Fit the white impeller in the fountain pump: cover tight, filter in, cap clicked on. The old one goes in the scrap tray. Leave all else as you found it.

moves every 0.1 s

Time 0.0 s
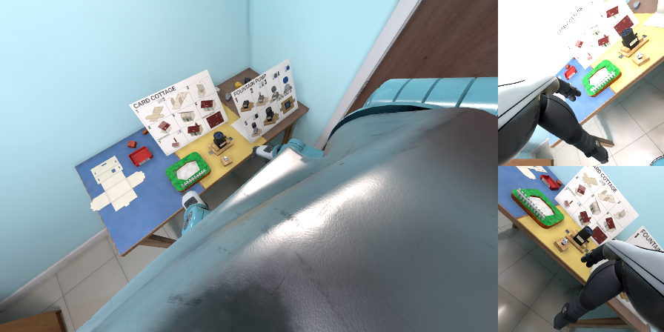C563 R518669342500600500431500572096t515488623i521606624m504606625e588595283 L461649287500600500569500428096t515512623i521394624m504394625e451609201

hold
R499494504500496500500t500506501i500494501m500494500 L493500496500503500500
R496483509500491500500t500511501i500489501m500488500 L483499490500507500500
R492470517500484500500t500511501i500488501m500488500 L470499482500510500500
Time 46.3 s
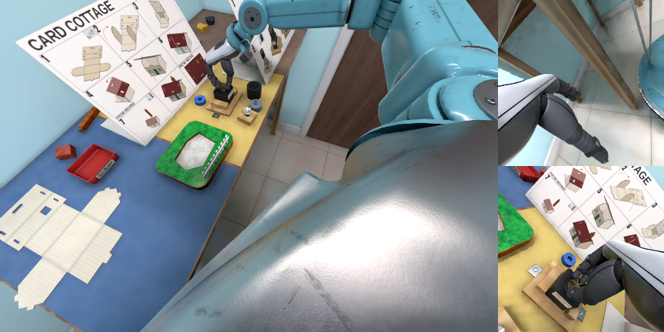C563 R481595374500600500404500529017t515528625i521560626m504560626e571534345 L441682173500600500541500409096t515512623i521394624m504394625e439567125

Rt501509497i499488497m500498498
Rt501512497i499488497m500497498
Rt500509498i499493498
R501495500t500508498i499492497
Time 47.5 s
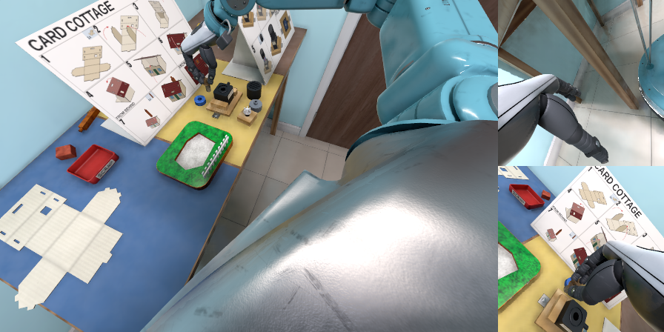C563 R470579357500600500405500532010t515531624i522554625m504560625e567529346 L440682173500600500541500409096t515512623i521394624m504394625e439567125

R469495450500505500500t501512496i499491496m501496498e468489505
R467496450500506500500t501513496
R466497451499507500500
R464499453499506500500
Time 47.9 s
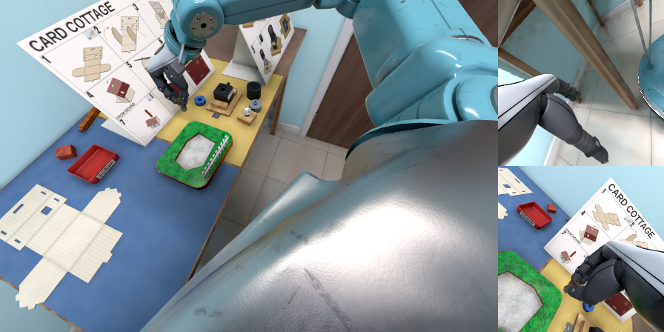C563 R456577336501600500409501541010t515532624i522554625m505560625e551525348 L440682173500600500541500409096t515512623i521394624m504394625e439568126

R461500456500506501500
R458501458500505501500e441492491
R455501462500504500500
R452502467500503500500
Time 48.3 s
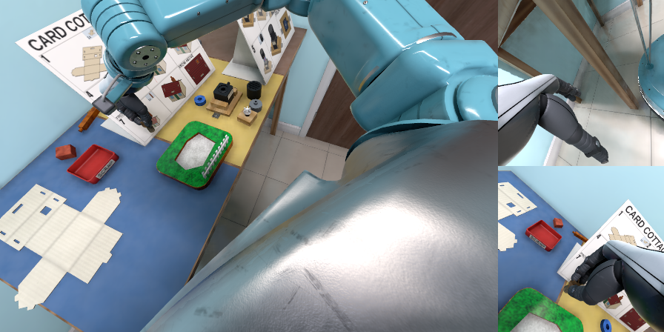C563 R438577319501600500412500547010t515532624i522554625m505560625e527522344 L441682173500600500541500409096t515512623i521394624m504394625e439567125

R449504472
R447505477500498501500
R444506483500495501500e455505473
R443509488500492501500
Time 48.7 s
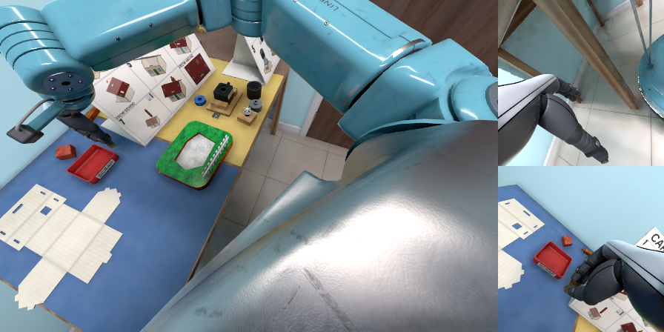C563 R415580310501600500410501543010t515532624i522554625m505560625e505525334 L441682173500600500541500409096t515512623i521394624m504394625e439567125

R442511493500490501500
R447516497500490501500
R454521500500490501500t502513496
R468526502501492501500e479528474
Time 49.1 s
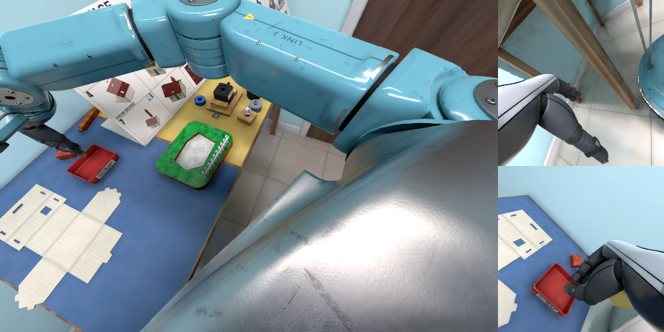C563 R394587308501600499405502530010t515532624i522554625m505560625e489532320 L441682173500600500541500409096t515512623i521394624m504394625e439567125

R485527502
R496521503
Rt502510497i499492497m500497499
R500503502500500501500t502508498i499493498m500498500
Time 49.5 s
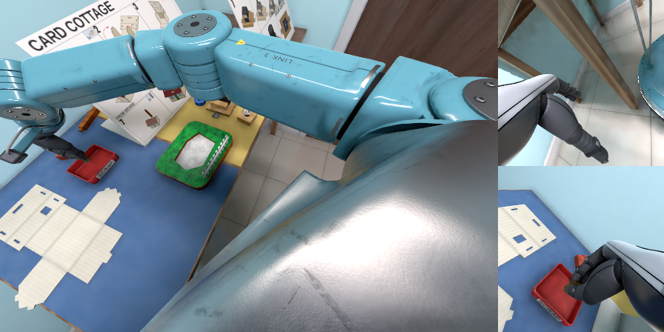C563 R392594309500600500404500528010t516532624i521554625m505560625e486539316 L441682173500600500541500409096t515512623i521394624m504394625e439567125

hold
hold
Rm500498499
R500501500
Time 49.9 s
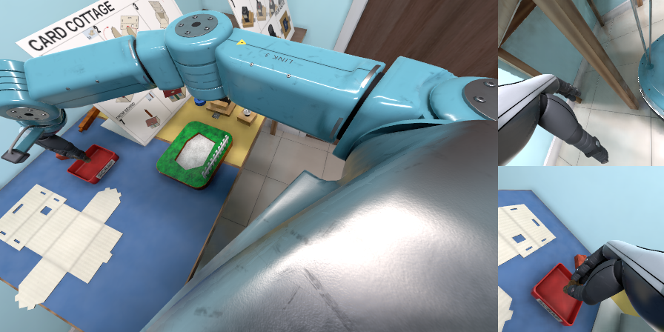C563 R392594309500600500404500528010t516531624i521554626m505560625e486539316 L441682173500600500541500409096t515512623i521394624m504394625e439567125

R500509500
R500517500
R500519500
R500515500
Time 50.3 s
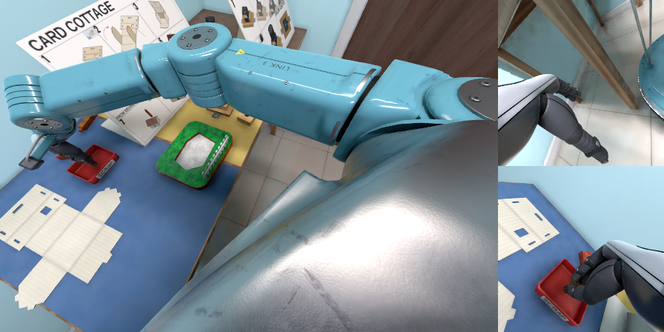C563 R392601309500600500404500528010t516531624i521554626m505560625e486543315 L441682173500600500541500409096t515512623i521394624m504394625e439567125

R500508500
hold
hold
hold
R500500500500501500500t500504499i500496499m500499500
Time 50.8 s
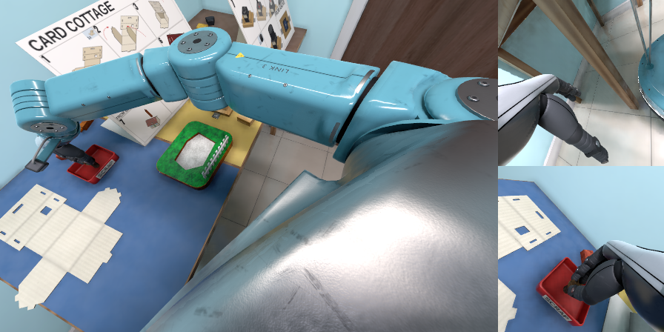C563 R392602309500600500404500528010t516531624i521554626m505560625e486544315 L441682173500600500541500409096t515512623i521394624m504394625e439567125

Rt501500500i500499500m500499500
R500500500500501500500t500499500i500501500m500501500e500505499
R500500500500502500500t500499500i500502500m500502500e500506499
R500501500500502500500t500498500i500503500m500503500
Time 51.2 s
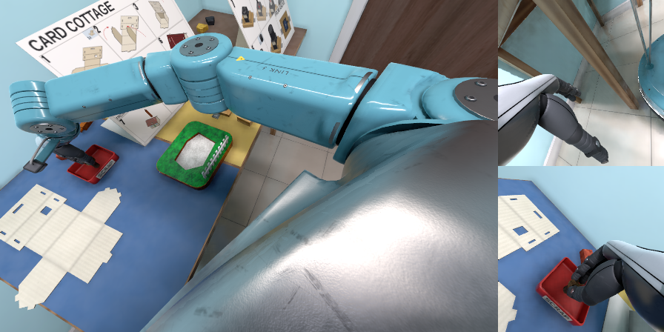C563 R392602309500600500405500531014t516530624i521556626m505561626e486545315 L441682173500600500541500409096t515512623i521394624m504394625e439567125

R500500500500502500500t500497500i500503500m500503500
Rt500492500i500514499m500508500
R500498500500501500500t499490500i500516499m500511500
R500491500500498500500t499493500
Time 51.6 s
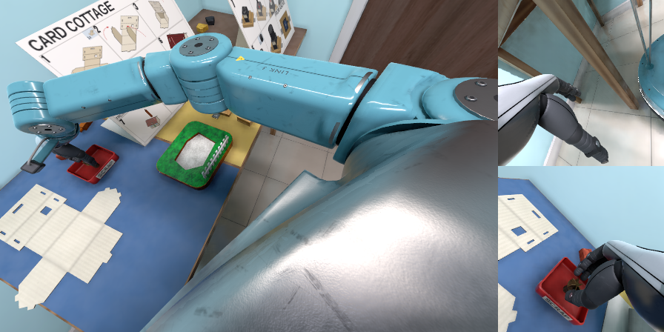C563 R392601309500600500405500532034t515521624i521570625m504571626e486545315 L441682173500600500541500409096t515512623i521394624m504394625e439567125

R501483500500495500500t500498500
R509475502500493500500
R519471505500490500500
R534473510500485500500
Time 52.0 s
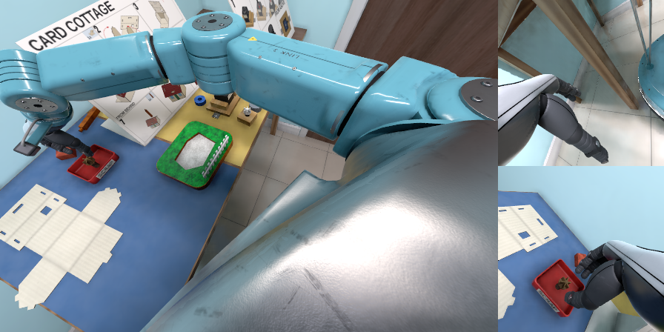C563 R397591310499600500402499520038t515520624i521573625m504574626e490541321 L441682173500600500541500409096t515512623i521394624m504394625e439567125

R547477513500481499500
R554480516500478499500e548493541
R554482518499475500500e551494536
R553485520499474499500
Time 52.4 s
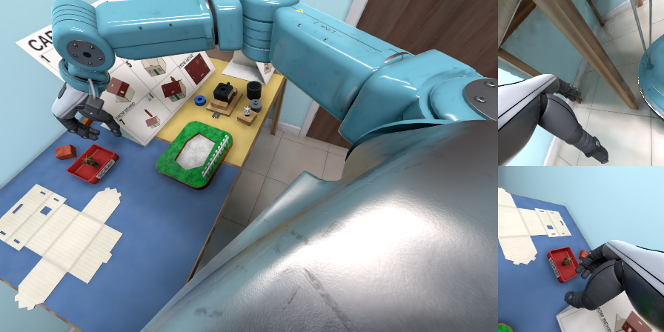C563 R419582317499600500401499487038t516520624i521573625m504574626e510538338 L441682173500600500541500409096t515512623i521394624m504394625e439567125

R552487522499473499500
R551488524499472499500
R551489526499472499500
R550491529500473499500
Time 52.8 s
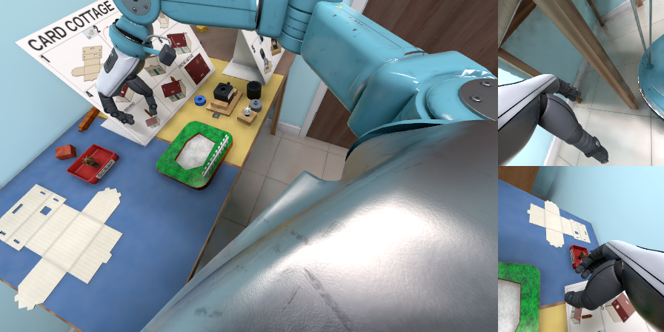C563 R441577327499600500414500449038t516520624i521573625m504574626e529539346 L441682173500600500541500409096t515512623i521394624m504394625e439567125

R549493532500474499500
R548496534499480499500e530499505
R549501535499488499500
R551505533500500499500
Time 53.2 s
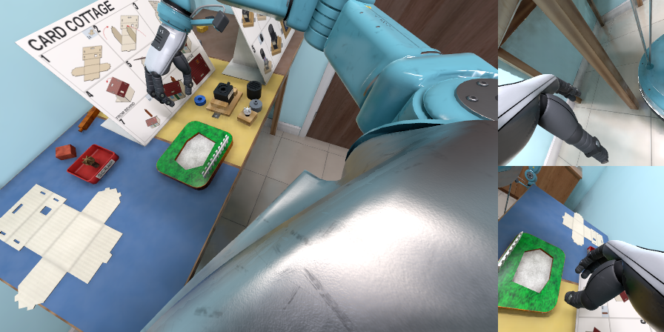C563 R461576341499600500428500431038t516520624i521573625m504574626e543540348 L441682173500600500541500409096t515512623i521394624m504394625e439567125

R552509529500512499500
R551512522500523499500
R550514517500529499500
R548516512500533500500
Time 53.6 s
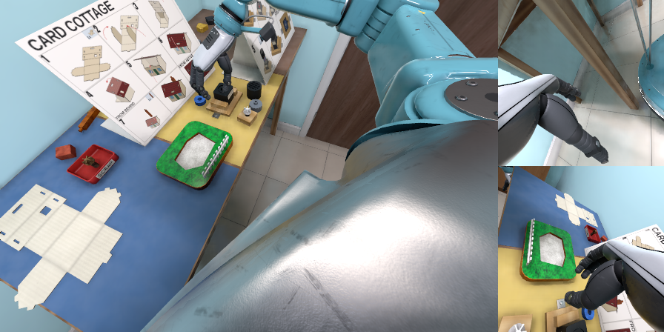C563 R483581350500600500409500459038t516520624i521573625m504574626e568541345 L441682173500600500541500409096t515512623i521394624m504394625e439567125

R546516509500535500500
R544518505499535500500
R539520504499532500500
R526522502500521500500
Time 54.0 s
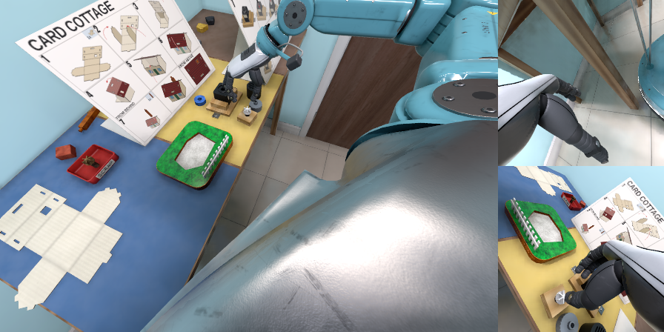C563 R500589353500600500400500507038t516520624i521573625m504574626e592537335 L440682173500600500541500409096t515512623i521394624m504394625e439567125

R513521500500509500500
R504514500500503500500
hold
hold
hold
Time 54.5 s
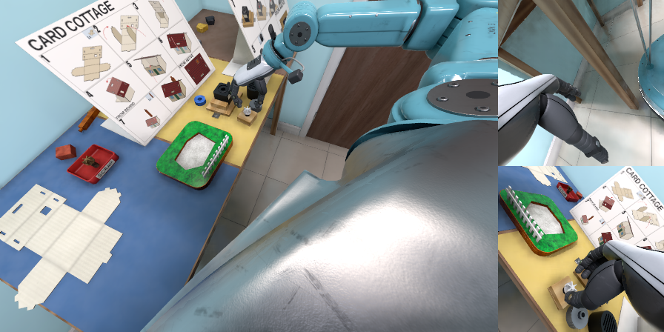C563 R502594352500600500401500511038t516520624i521573625m504574626e595537332 L441682173500600500541500409096t515512623i521394624m504394625e439567125

R499503502500490500500
R498506503500481500500
R498509504500479500500
R499509503500481500500
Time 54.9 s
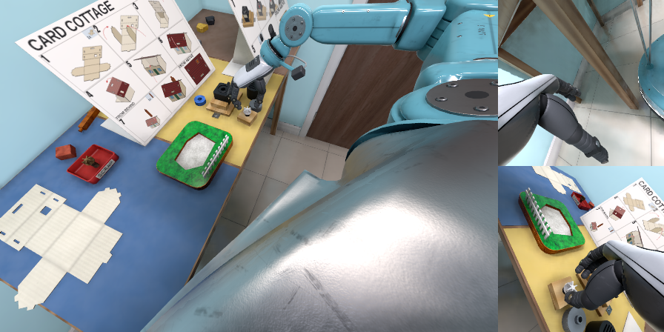C563 R502596353500600500400500494038t516520624i521573625m504574626e592538334 L441682173500600500541500409096t515512623i521394624m504394625e439567125

R499512502500488499500
R500514501
R500510500
hold
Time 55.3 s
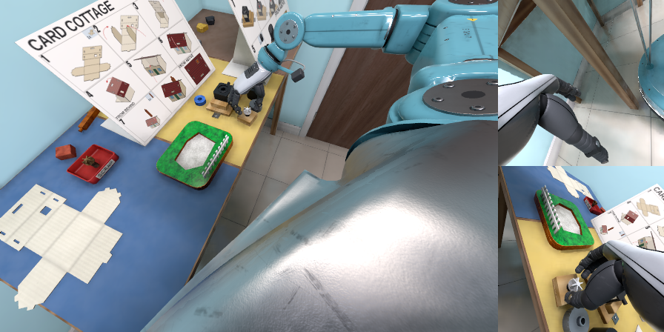C563 R502601354501600500402501480038t516520624i521573625m504574626e590540336 L441682173500600500541500409096t515512623i521394624m504394625e439567125

hold
R500500500
Rt500504500i500498501m500497500
Rt500506500i500496501m500494500
Ri500495500
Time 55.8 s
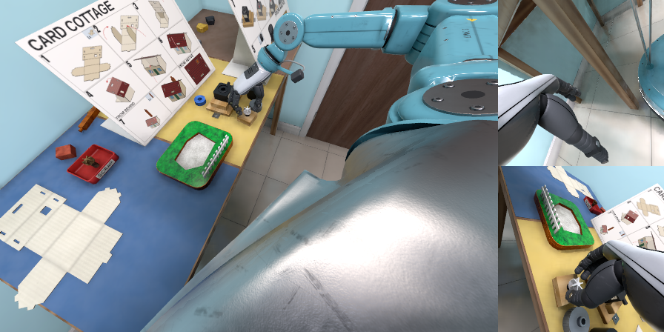C563 R502601354501600500402501480030t516525624i521571626m505570626e589541336 L441682173500600500541500409096t515512623i521394624m504394625e439567125

Rt499505500i500493500m500494500
Rt499504500i500493500m500494500
Rt500504500i500494500m500494500
Rt500504500i500493500m500494500
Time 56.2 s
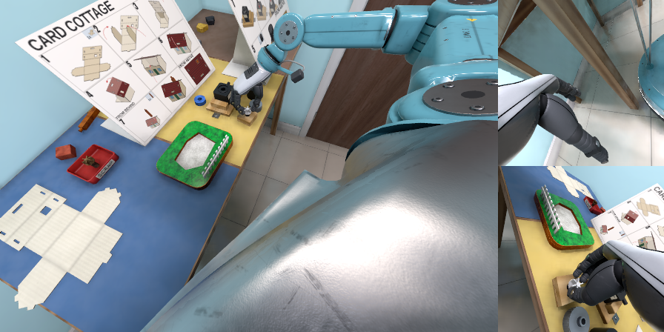C563 R502601354501600500402501480018t515530624i521563626m505562626e589540336 L441682173500600500541500409096t515512623i521394624m504394625e439567125

Rt500504500i500493500m500494500
Rt500505500i500493500m500494500
Rt500503500i500493499m500499499
Rt500502499i500494499m500497498
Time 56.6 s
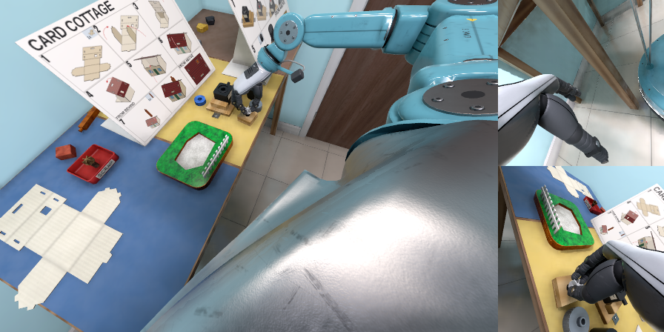C563 R502601354501600500402501480012t515531625i522556626m504559626e590540336 L441682173500600500541500409096t515512623i521394624m504394625e439567125

Rt500508498i499496498m500496498
Rt501514496i499493497m500495498
Rt502518494i499491496m500494498
R500499500
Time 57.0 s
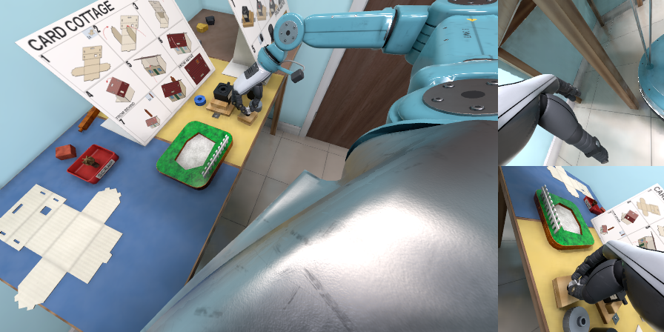C563 R502601354501600500402501480009t515533624i522556626m504558625e589540336 L441682173500600500541500409096t515512623i521394624m504394625e439567125

R500492500t501515495i499490496
R500482500i499489496
R499469501500502501500
R497460503500505500500e501489500
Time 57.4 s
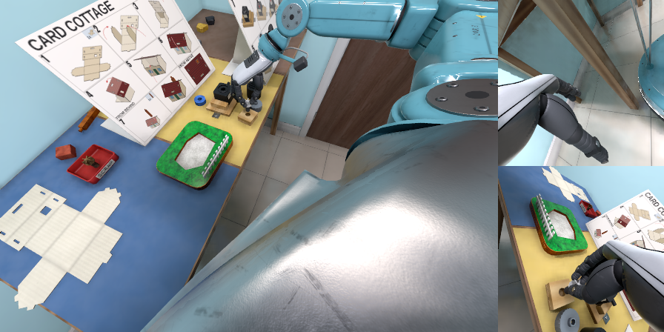C563 R501592354500600500402500482008t515533624i522556626m504558626e590539335 L441682173500600500541500409096t515512623i521394624m504394625e439567125

R488458512500510500500
R477461522500515500500
R467473531499519500500
R462486536500520500500
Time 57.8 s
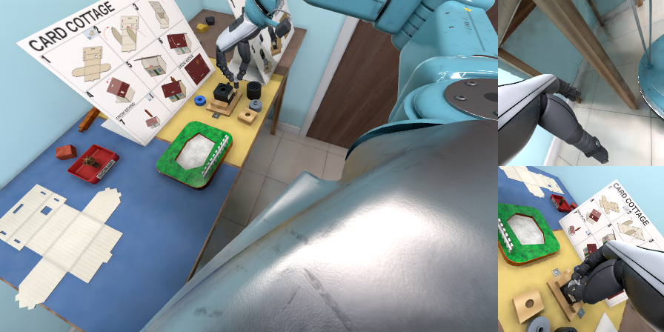C563 R493579363500600500400500501008t515533624i522556626m504558626e583538340 L440682173500600500541500409096t515512623i521394624m504394625e439568125

R465502533500520500500e466503515
R472515527501518500500e474503510
R483522516501513500500
R493523506501507500500
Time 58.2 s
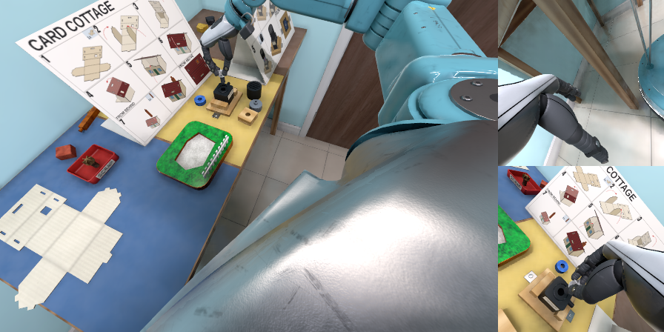C563 R481584374501600499404501527008t515533624i522556626m504558626e571539345 L441682173500600500541500409096t515512623i521394624m504394625e439567125

R499516501
hold
hold
hold
R499502499
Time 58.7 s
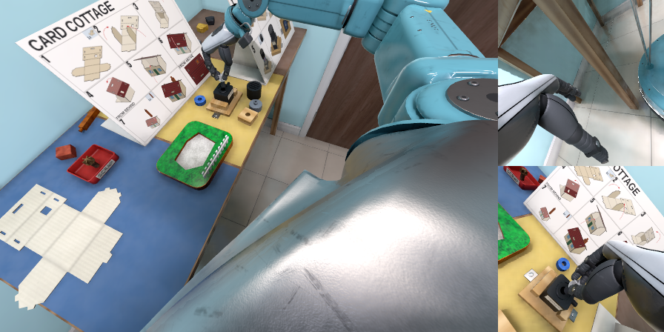C563 R481586374501600500404501528008t515533624i522556626m504558626e571540344 L441682173500600500541500409096t515512623i521394624m504394625e439567125

R498504499
R498509499
R500514500
R501515500
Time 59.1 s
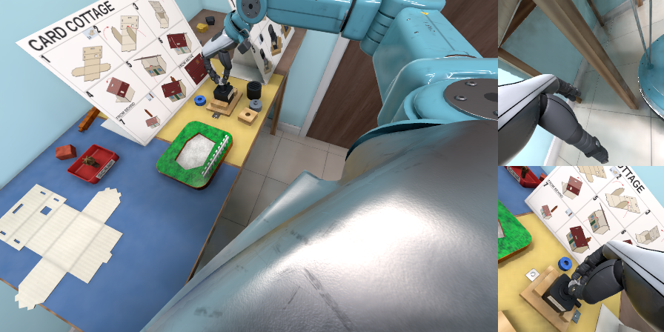C563 R480590374501600500404501528008t515533624i522556626m504558626e571541344 L441682173500600500541500409096t515512623i521394624m504394625e439567125

R500513500
R500511500
R500508500
R500505500
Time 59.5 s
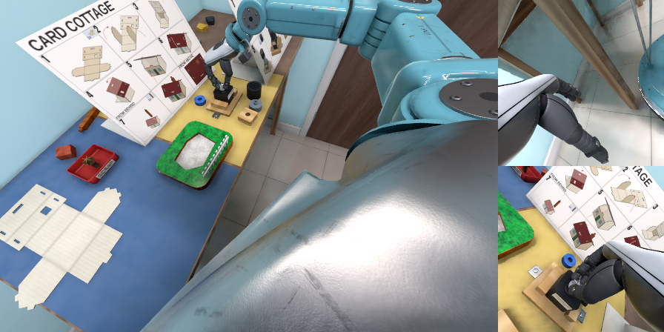C563 R480595374501600500404501528008t515533624i522556626m504558626e571543344 L441682173500600500541500409096t515512623i521394624m504394625e439567125

hold
hold
R500501500500501500500t500507498i499494498m500498499
R500501500500502500500t500501500i500501500m500501500
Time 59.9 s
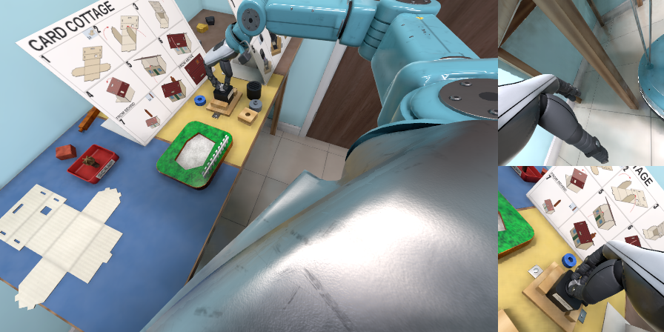C563 R480595374500600500404500528008t515533624i522555626m504557625e571543344 L441682173500600500541500409096t515512623i521394624m504394625e439567125

Rt500499500
R501501500500502500500t500499500i500502500m500502500
Rt500498500i500502500m500502500
R500501500500502500500t500498500i500503500m500503500
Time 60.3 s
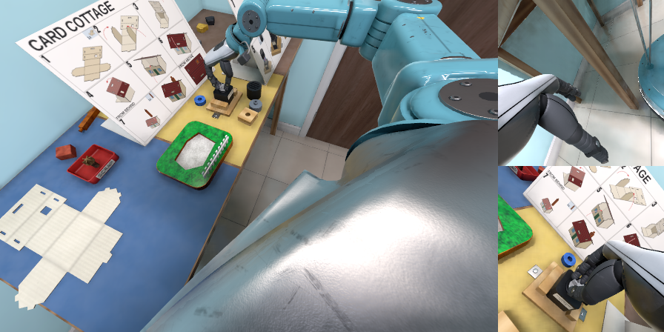C563 R480595374500600500405500531012t515531624i522557626m504559625e571543344 L441682173500600500541500409096t515512623i521394624m504394625e439567125

Rt500491500i500511500m500510500
R500499500500501500500t500486500i500515500m500515500
R500490500500498500500t500484500i500518500m500516500
R502482500500496500500t500488500i499514500m500514500
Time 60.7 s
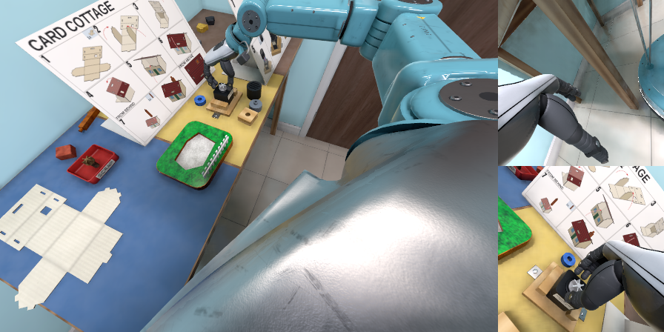C563 R480594374500600500405500531041t515518625i522573626m504574625e571543344 L441682173500600500541500409096t515512623i521394624m504394625e439567125

R512480498500496500500t500495500m500508500
R524483495
R542492491
R554502489
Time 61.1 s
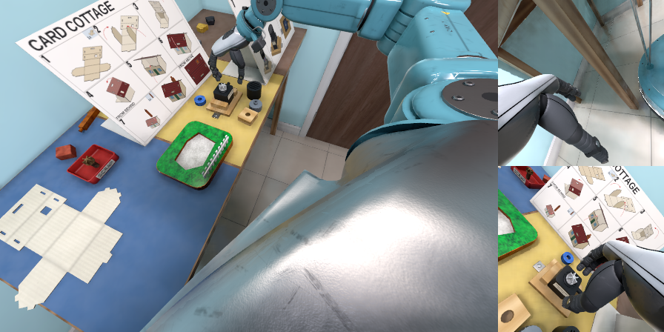C563 R490587372500600500404500528054t515513625i521581626m504582625e581540341 L441682173500600500541500409096t515512623i521394624m504394625e439567125

R553515489
R543526491
R525530495
R510527498
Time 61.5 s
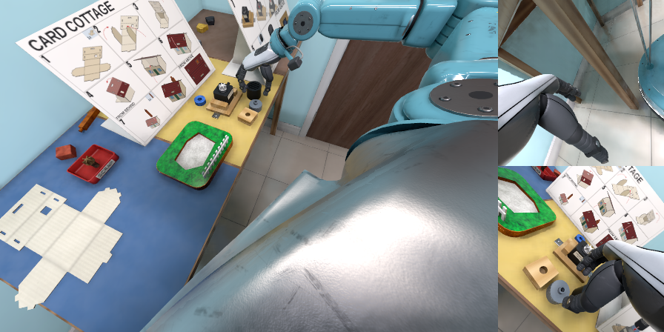C563 R508596368500600500404500528054t515513625i521581626m504582625e595537332 L440682173500600500541500409096t515512623i521394624m504394625e439567125

R502517499
R500506500
hold
hold
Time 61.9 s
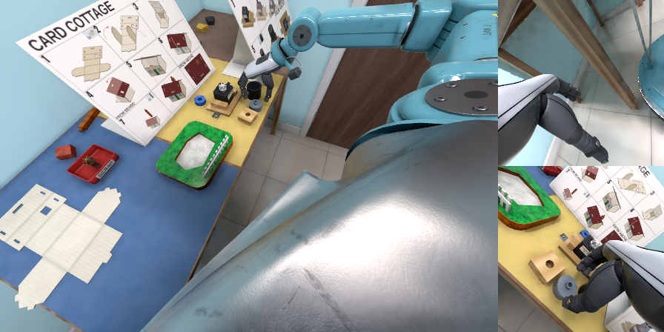C563 R509601368500600500404500528054t515513625i521581626m504582625e595537332 L441682173500600500541500409096t515512623i521394624m504394625e439567125

R499510499
R498520497
R499522498
R499517500
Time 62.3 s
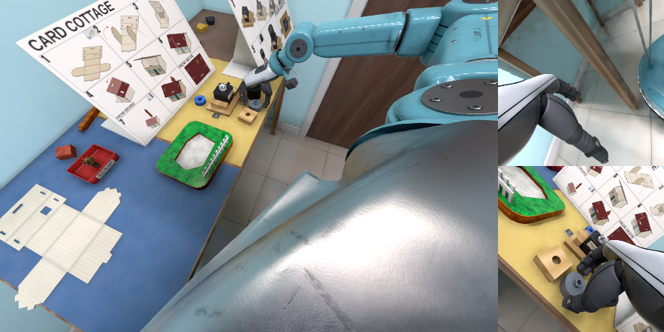C563 R508608367501600500404501528054t515513625i521581626m504582625e594539333 L441682173500600500541500409096t515512623i521394624m504394625e439567125

R500509500
R500503499
hold
hold
Rt500505500i500497500m500497500
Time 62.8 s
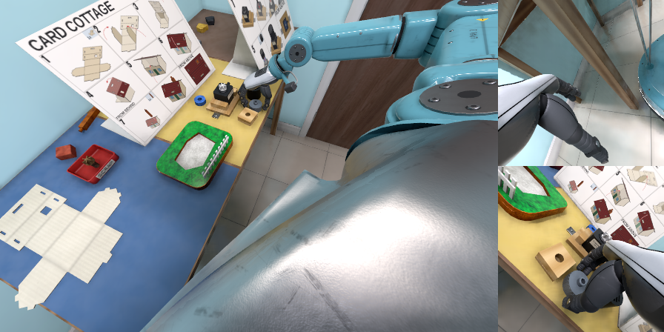C563 R508609367500600500404500528054t515513625i521581626m504582625e593539333 L441682173500600500541500409096t515512623i521394624m504394625e439567125

Rt500507500i500495500m500495500
Rm500495500
Rt500505500i500494500m500495500
Rt500504500i500493500m500495500
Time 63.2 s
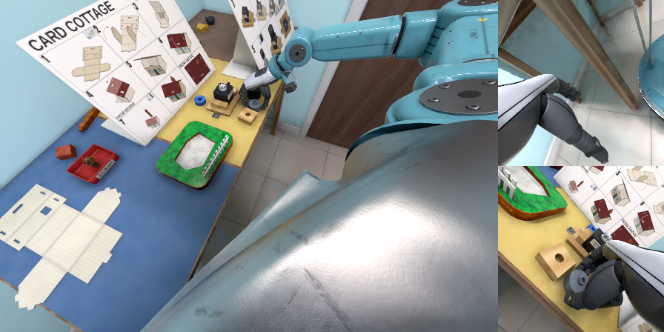C563 R508609367500600500404500528042t515519625i521576626m504576625e593539333 L441682173500600500541500409096t515512623i521394624m504394625e439567125

Rt500499500i500493500m500495500
Rt500505499i500495499m500499500
Rt501518496i500490497m500497498
Rt502529492i500485495m500494497
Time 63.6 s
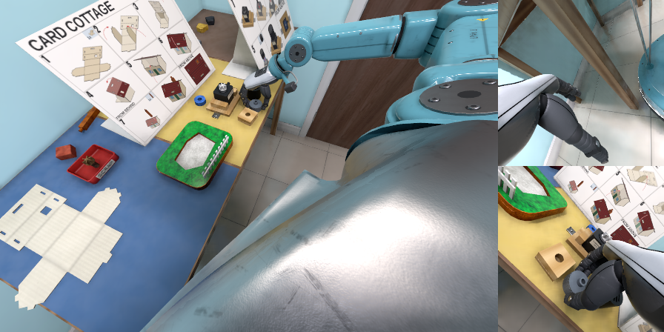C563 R508609367500600500404500528040t515518625i521572626m504574626e593539333 L441682173500600500541500409096t515512623i521394624m504394625e439567125

Rt503530491i499482495m500492497
R500499500i499481495m500491498
R500492500
R500483500m501490498
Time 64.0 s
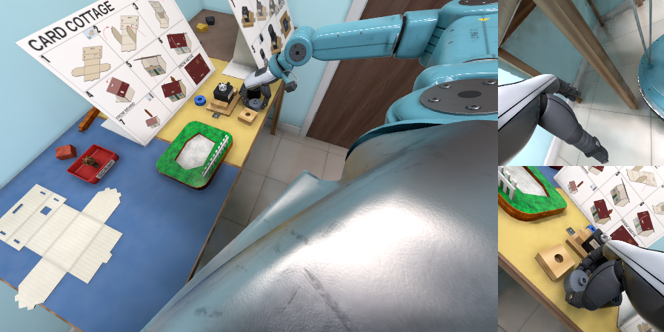C563 R508608367500600500404500528037t515521624i521573625m504574625e594539333 L441682173500600500541500409096t515512623i521394624m504394625e439567125

R499472501500497500500
R495463502500493500500
R484459505500487500500
R472460508499482500500e474501518
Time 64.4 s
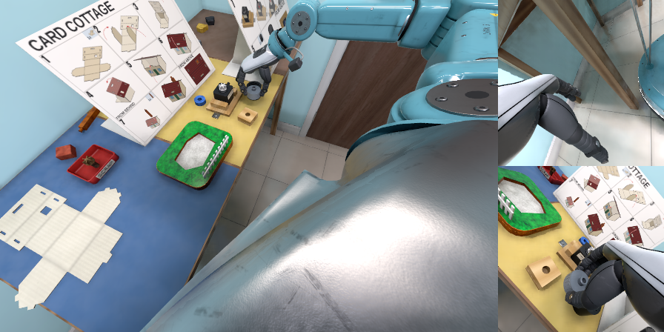C563 R507596368500600500402500521037t515521624i521573625m504574625e593538334 L440682173500600500541500409096t515512623i521394624m504394625e439567125

R460469511499477500500
R454480512500475500500
R455494511500475500500
R461503510500477500500
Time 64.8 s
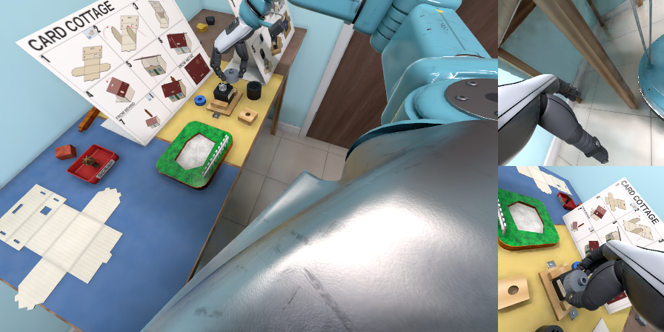C563 R488585373500600499401500483037t515521624i521573625m504574625e572540344 L441682173500600500541500409096t515512623i521394624m504394625e439567125

R476512506501483500500
R490517503501490500500
R499513501501495500500
hold
